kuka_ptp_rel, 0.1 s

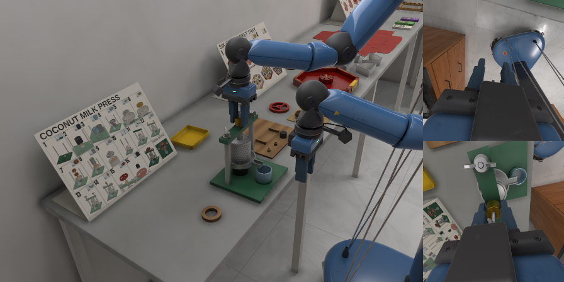R joints -24 33 70 0 -103 141, 579 6 216, 0 0 -100, -89 45 0, 29. L joints -3 -8 118 0 -110 -20, 380 200 175, 0 0 -100, -40 -92 0, 34. Torso joints 824. Base. Camera 436 1015 788, 19 -82 -54, -98 -19 -6

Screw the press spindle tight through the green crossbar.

R: PTP_REL {A1 0.03, A2 0.07, A3 -0.14, A4 -0.01, A5 0.06, A6 7.83}
R: GRIP(43.9)
